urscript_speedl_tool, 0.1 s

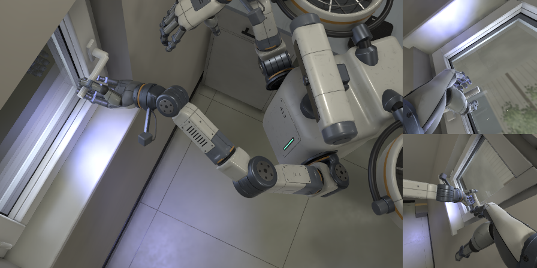R 54 865 532, 0 100 0, -94 0 -35, 96, tips 15 -12 123, 21 106 124, 4 106 125, -13 107 122, -28 104 102. L -198 956 447, -92 -28 27, 26 -96 -13, 44, tips 15 -25 125, 21 -86 125, 4 -83 125, -13 -84 122, -27 -79 109. Camera 2603, 8 94 33, 100 -9 0

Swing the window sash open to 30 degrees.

speedl(in_tool([0.000, 0.000, 0.000, 0.00, 0.00, 0.00]), a=5) # right
rq_move(0) # right
set_thumb([0.000, 0.000, 0.000]) # right
set_index([0.000, 0.000, 0.000]) # right
set_middle([0.000, 0.000, 0.000]) # right
set_ring([0.000, 0.000, 0.000]) # right
set_little([0.000, 0.000, 0.000]) # right
speedl(in_tool([0.000, 0.000, 0.000, 0.00, 0.00, 0.00]), a=5) # left
rq_move(154) # left
set_thumb([0.000, -0.016, 0.000]) # left
set_index([0.000, 0.019, -0.001]) # left
set_middle([0.000, 0.013, 0.000]) # left
set_ring([0.000, 0.014, 0.000]) # left
set_little([0.000, 0.010, 0.000]) # left
